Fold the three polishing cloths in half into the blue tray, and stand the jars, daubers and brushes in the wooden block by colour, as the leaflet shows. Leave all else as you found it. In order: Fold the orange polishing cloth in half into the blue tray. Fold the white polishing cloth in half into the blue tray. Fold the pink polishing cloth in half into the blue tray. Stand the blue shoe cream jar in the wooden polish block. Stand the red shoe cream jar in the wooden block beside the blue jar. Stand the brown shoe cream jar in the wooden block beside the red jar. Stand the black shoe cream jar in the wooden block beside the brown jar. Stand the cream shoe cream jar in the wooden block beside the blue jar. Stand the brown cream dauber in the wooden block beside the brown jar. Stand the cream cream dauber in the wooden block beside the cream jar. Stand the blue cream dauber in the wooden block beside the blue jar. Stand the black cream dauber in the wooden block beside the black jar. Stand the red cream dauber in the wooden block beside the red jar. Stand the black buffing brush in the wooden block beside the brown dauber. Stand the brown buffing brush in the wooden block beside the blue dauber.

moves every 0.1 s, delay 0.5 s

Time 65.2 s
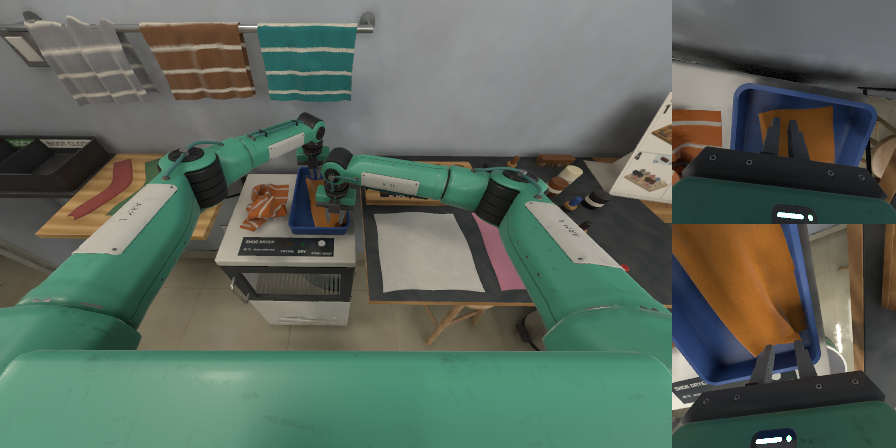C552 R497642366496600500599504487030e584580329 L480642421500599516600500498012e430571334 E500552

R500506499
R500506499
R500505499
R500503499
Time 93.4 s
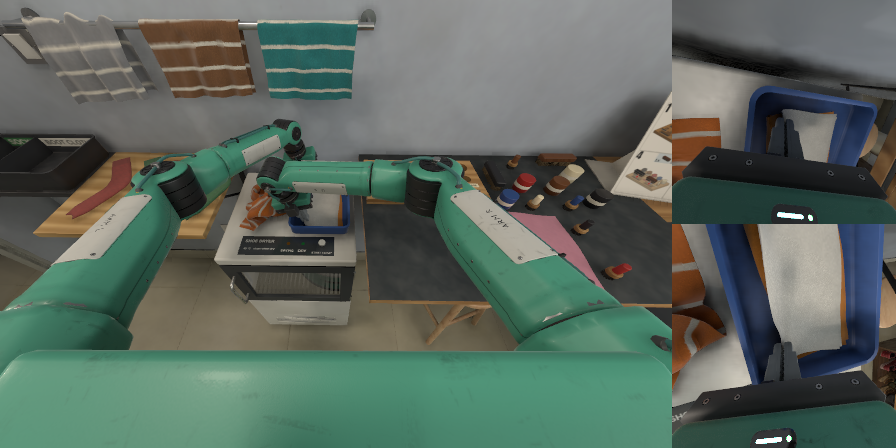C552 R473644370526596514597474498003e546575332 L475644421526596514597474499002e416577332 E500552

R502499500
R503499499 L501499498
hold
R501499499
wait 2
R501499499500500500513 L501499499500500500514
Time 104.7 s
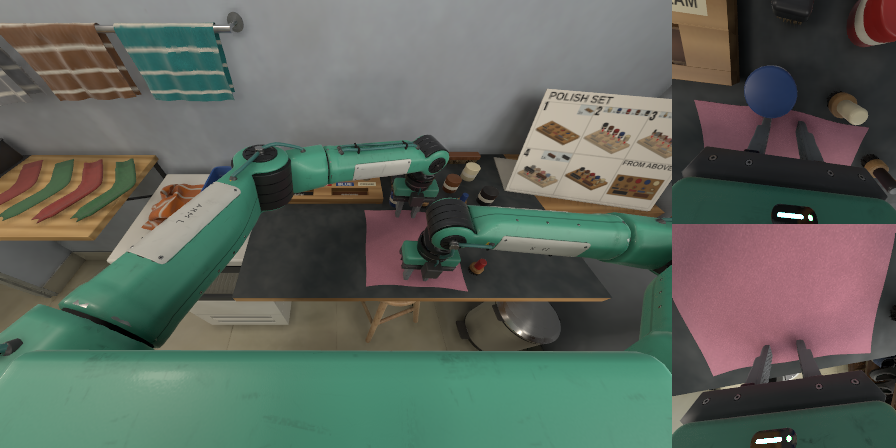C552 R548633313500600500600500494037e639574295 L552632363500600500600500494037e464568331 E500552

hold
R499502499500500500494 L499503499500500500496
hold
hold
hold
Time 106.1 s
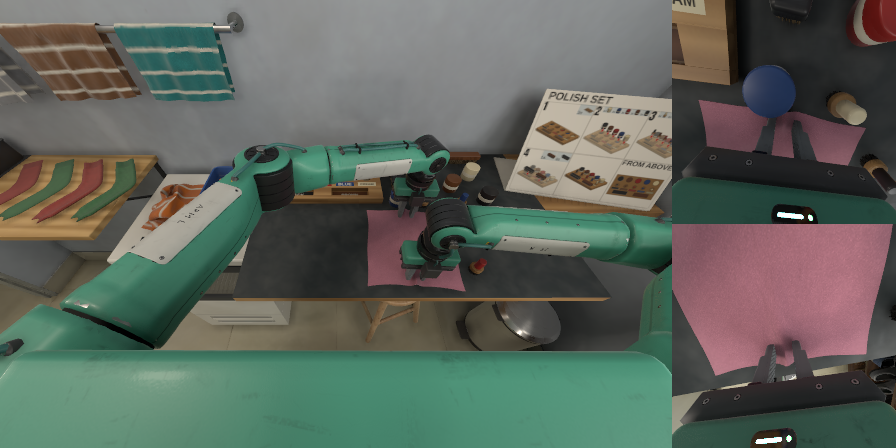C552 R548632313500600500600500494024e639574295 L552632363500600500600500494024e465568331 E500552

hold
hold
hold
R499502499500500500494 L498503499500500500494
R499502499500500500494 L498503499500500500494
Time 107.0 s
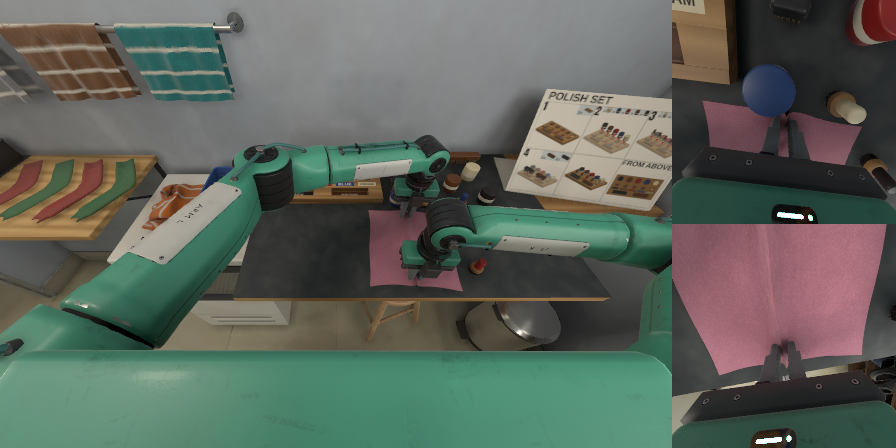C552 R548632313500600500600500494003e639574295 L553632363500600500600500494004e465568331 E500552

hold
hold
hold
hold
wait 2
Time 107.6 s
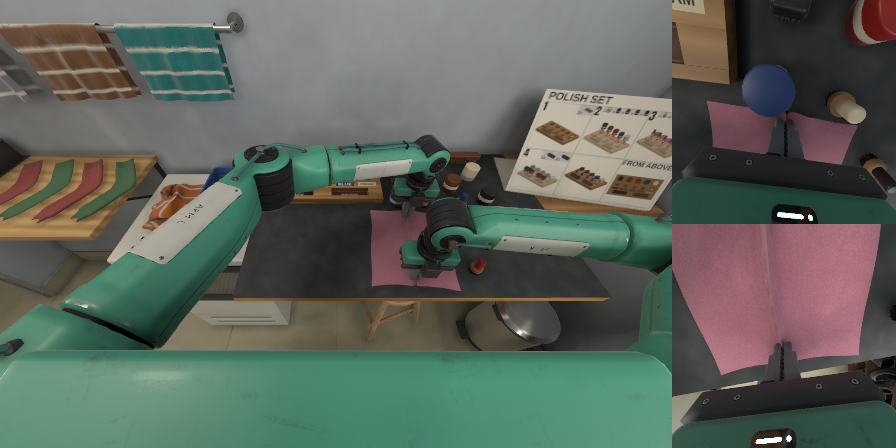C552 R548632313500600500600500494003e639574295 L553632363500600500600500494002e465568331 E500552

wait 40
R499497499 L498498499
R499492498e502493500 L498493499
R499487498 L498487499
R499484498 L498483498
R499483498 L499482498
R499482499 L499481499
R499480499 L499480499e503488501
R499479499 L499480499e501487500
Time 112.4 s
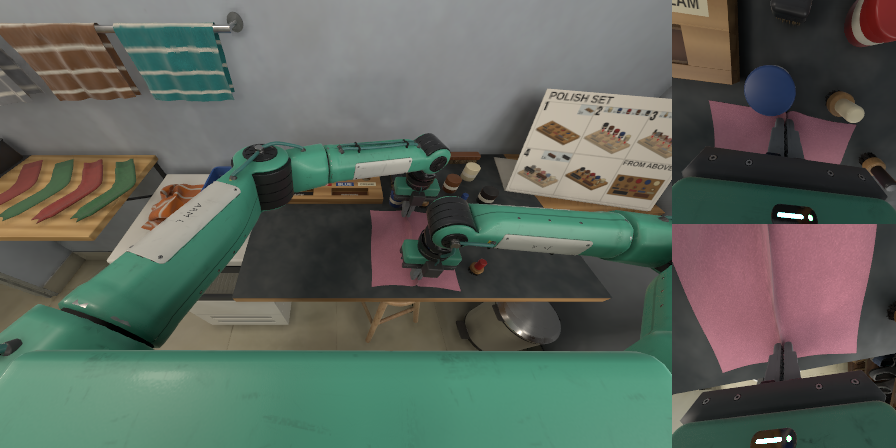C552 R548631312500600500600500494003e639573295 L552631362500600500600500494002e464568331 E500552

R499479499 L499479499
R499479498 L499479499
R499479499 L499479499
R499479499 L499478499
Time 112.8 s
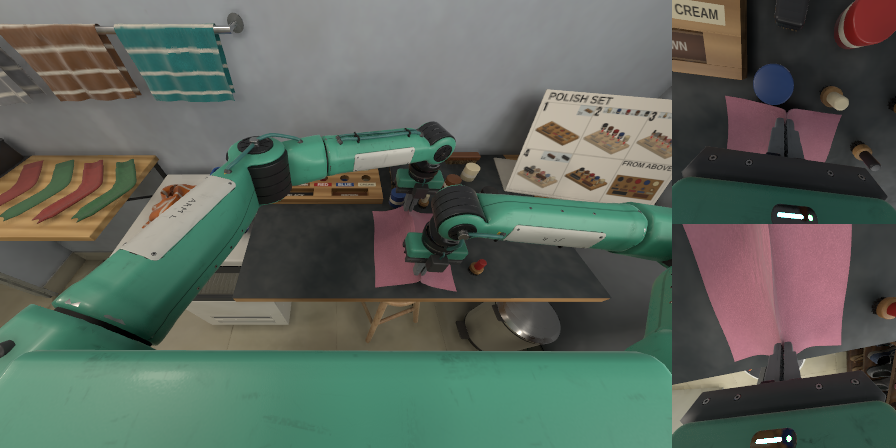C552 R548623312500600500600500494003e639570296 L552623362500600500600500494002e464564332 E500552

R499480499 L499479499
R498480499 L498480499
R498481500 L497481500
R497481502 L495480502501499500500
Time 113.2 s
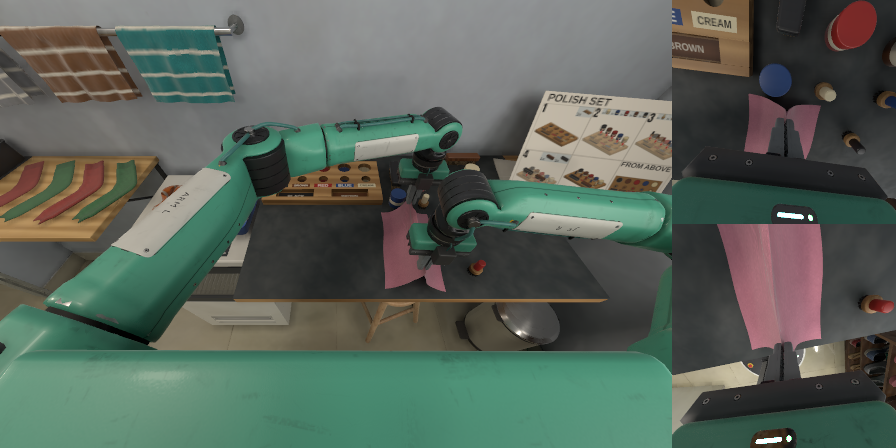C552 R548615312500600500600500494003e639566296 L552615362500600500600500494002e463560332 E500552

R494480505501499500500 L492480504501498500500e495487500
R492479507502497499500e494490510 L488479507502498500500
R491480509503497499500e492486511 L485479509502498500500
R490481509503498500500e492490510 L485480509502497500500
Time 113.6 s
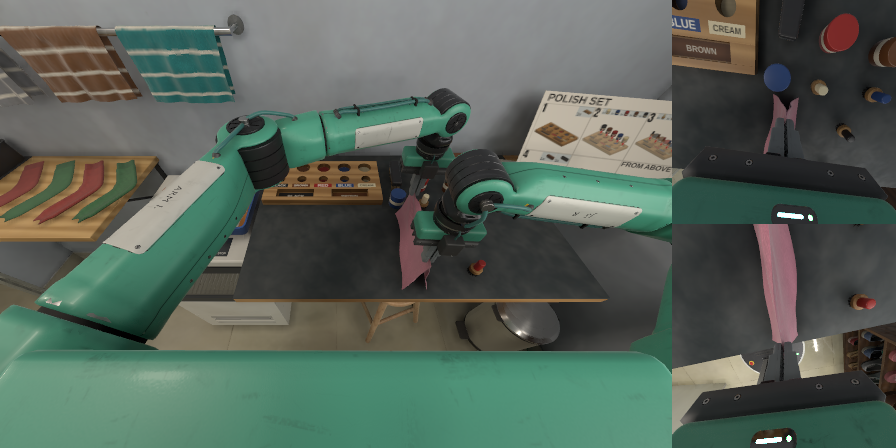C552 R548607312500600500600500494003e638562297 L552607362500600500600500494002e463555332 E500552

R492485507502498500500e494495507 L487485508502497500500
R494489506501498500500 L491489506502498500500
R496494503501499500500 L494494503
R498497500
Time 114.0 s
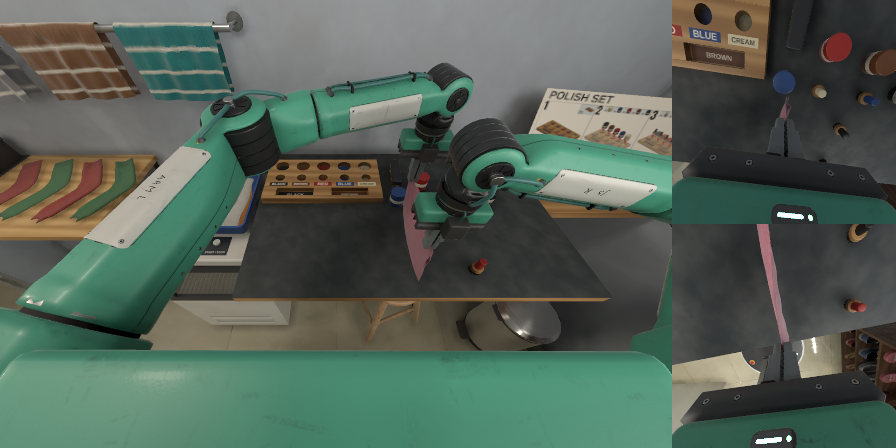C552 R546597315500600502600500497003e636557300 L548597365500600502600500496002e461548333 E500552

hold
hold
hold
L499499499
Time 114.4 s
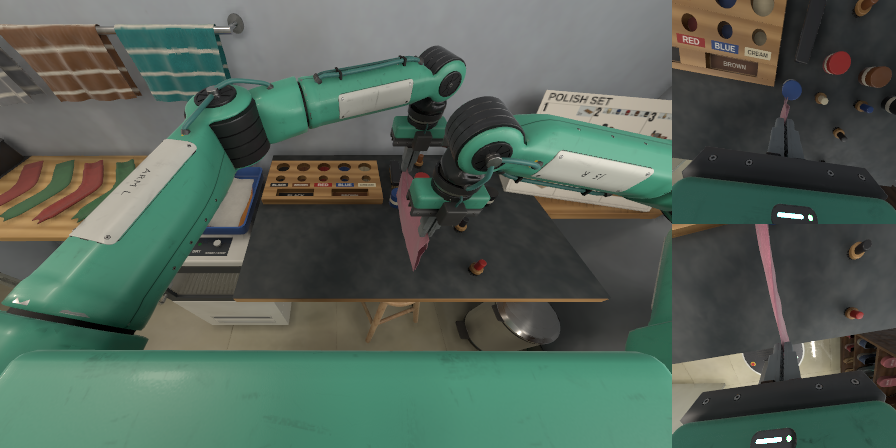C552 R543592318500600505600500499003e633554304 L544592369500600505600500500002e457545333 E500552

hold
hold
hold
hold
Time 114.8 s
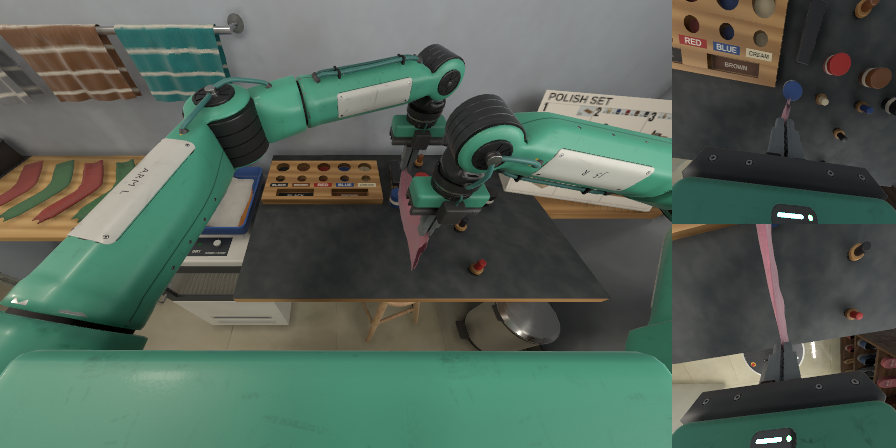C552 R543592318500600505600500499003e633553304 L544592369500600505600500500002e456545333 E500552

hold
hold
hold
hold
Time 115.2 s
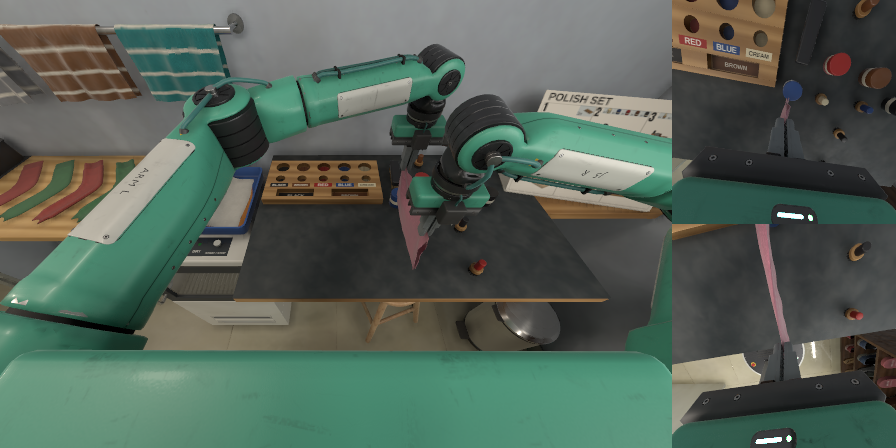C552 R543592318500600505600500499003e633553304 L544592369500600505600500500002e456545333 E500552

hold
hold
hold
hold
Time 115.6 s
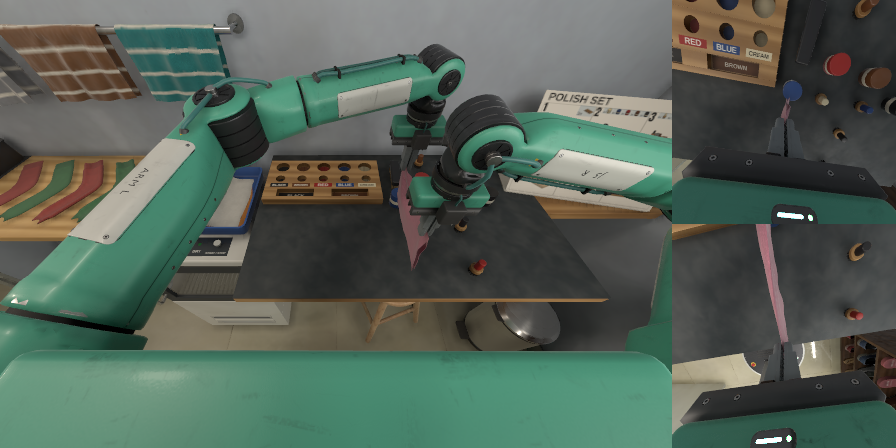C552 R543592318500600505600500499003e633553304 L544592369500600505600500500002e456545333 E500552

hold
hold
B500504500
B500513500
B500524499
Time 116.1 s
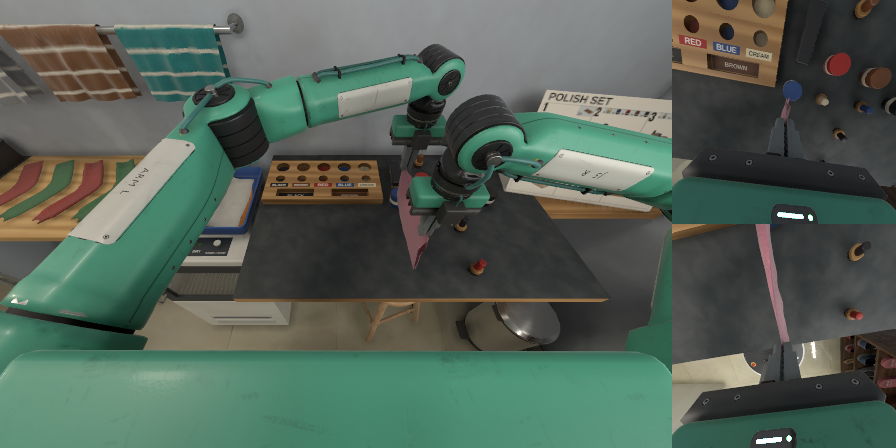C552 R543592318500600505600500499003e633553304 L544592369500600505600500500002e456545333 E500552

B500535499
B501545500
B501554500
B501560500
B500563499
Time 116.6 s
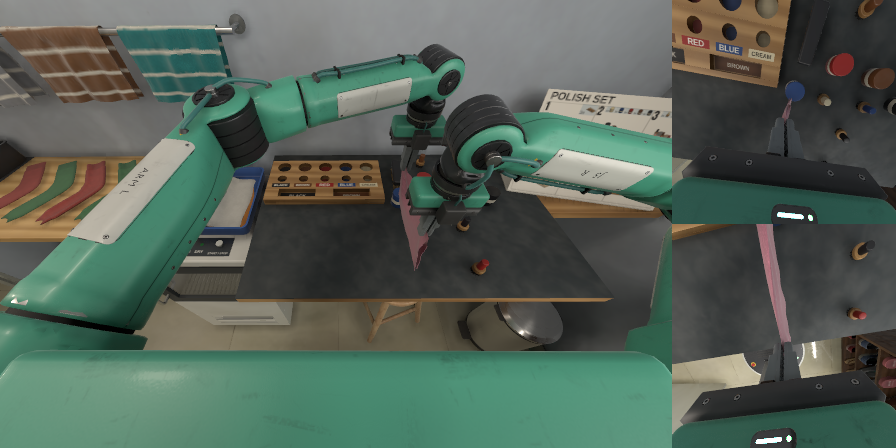C552 R542592318499600505600501499003e632553304 L543592369499600505600501500002e456545333 E500552

B500564499
B500565500
B501563500
B501559500
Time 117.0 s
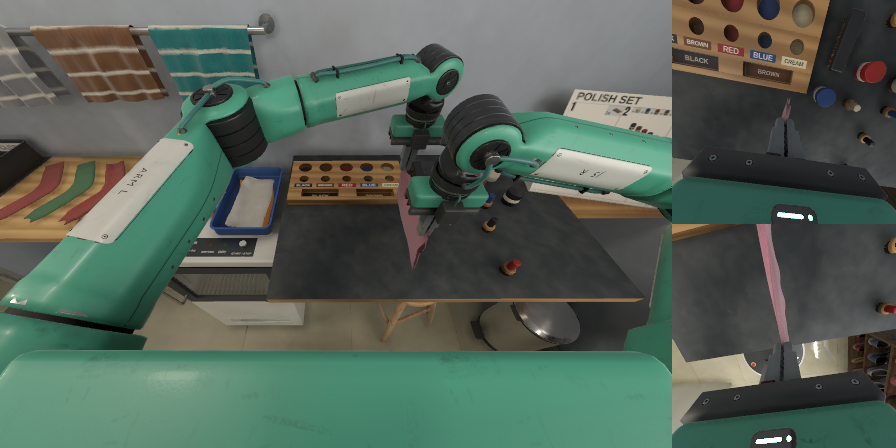C552 R542592318500600505600500499003e632553305 L543592369500600505600500500002e455545334 E500552

B501553500
B500544500
B500534500
B500523500
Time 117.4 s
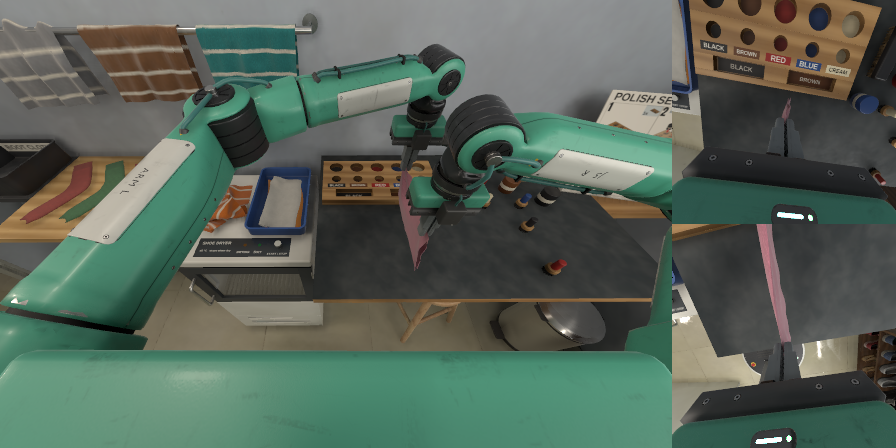C552 R543592318500600505600500499003e636553304 L544592369500600505600500500002e460545334 E500552

B500511500
hold
hold
hold
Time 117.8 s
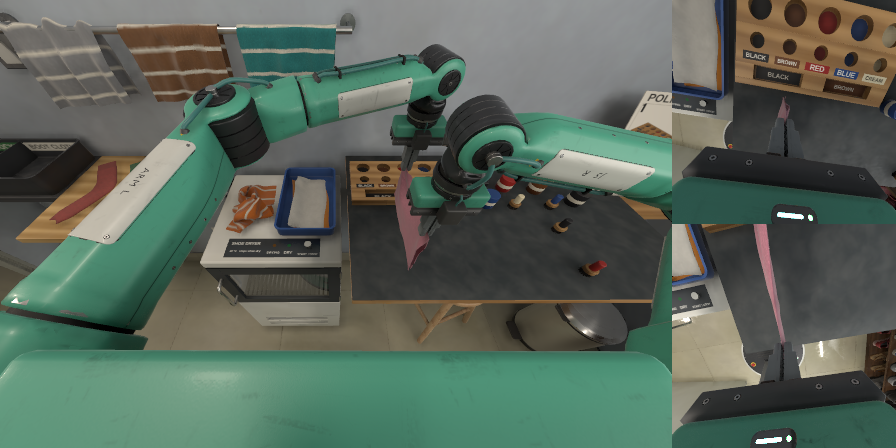C552 R543592318500600505600500499003e636553304 L544592369500600505600500500002e459545333 E500552

hold
hold
hold
hold
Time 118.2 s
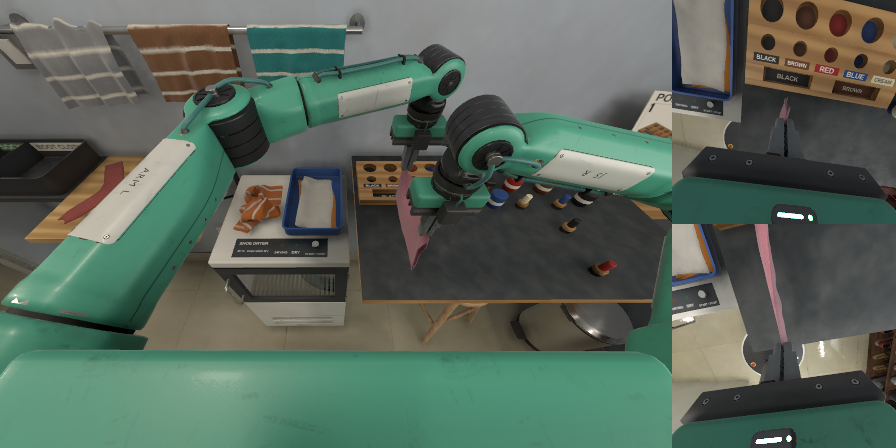C552 R543592318500600505600500499003e633553304 L544592369500600505600500500002e457545333 E500552

hold
hold
hold
hold
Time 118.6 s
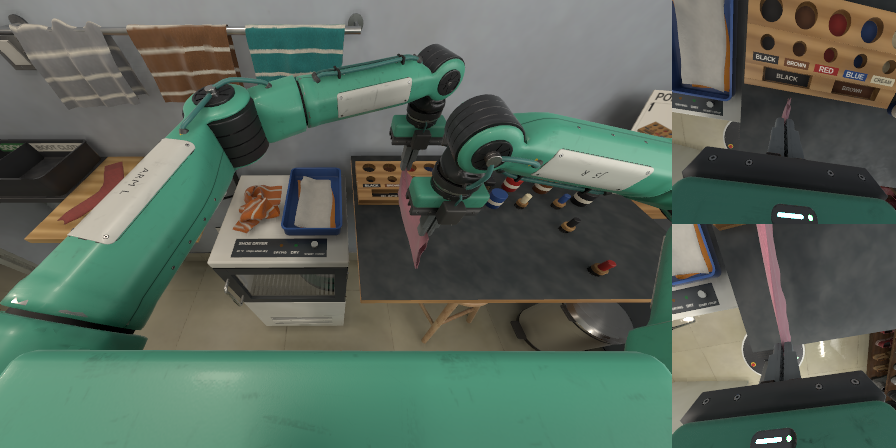C552 R543592318500600505600500499003e633553304 L544592369500600505600500500002e456545333 E500552

R493499504501500500500 L493499504501500500500
R488499510502500500500 L488499510502500500500
R483499514503500500500 L483499514503500500500
R482499516503500500500 L481499516504500500500
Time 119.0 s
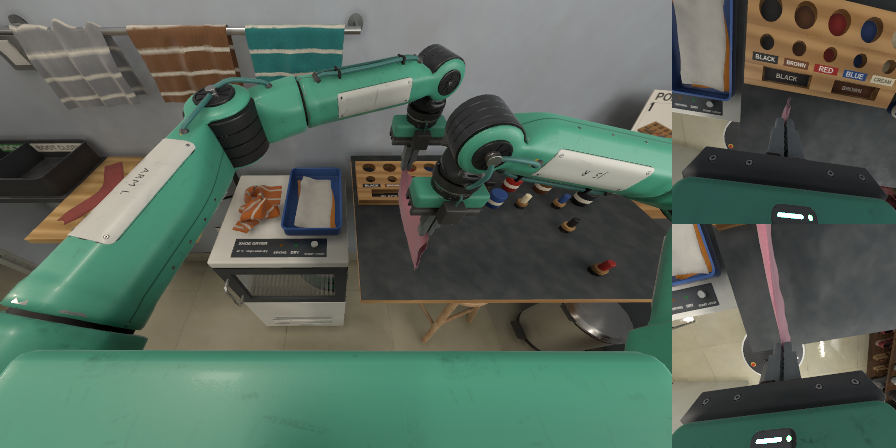C552 R543592318500600505600500499003e633553304 L544592369500600505600500500002e456545333 E500552

R480499517504500500500 L479499517504500500500
R479499519504500500500 L478499518504500500500
R477499520504500500500 L477499520504499500500
R476499521505499500500 L476499521505499500500
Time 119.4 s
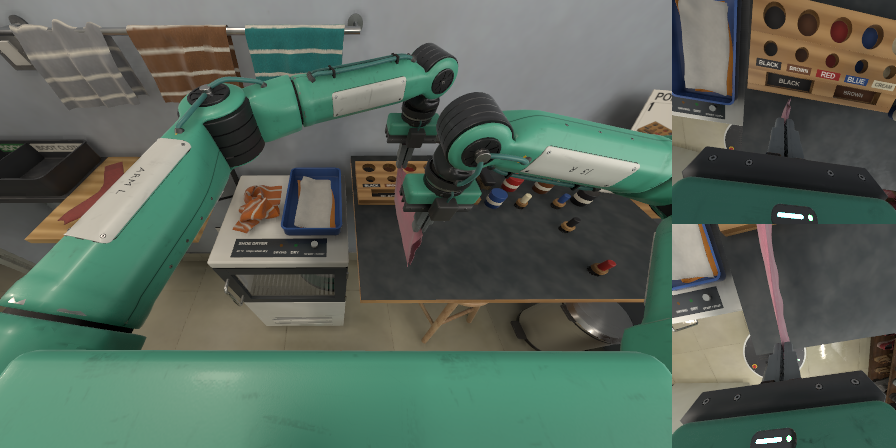C552 R540592321500600507600500499003e630553307 L541592371500600506600500500002e454545334 E500552

R476499522505499500500 L476499522505500500500e485498501
R476499522505500500500 L476499522505500500500e486499501
R477499521505500500500 L476498521505500500500e486501501
R478499520504500500500 L477499520504500500500e487500500
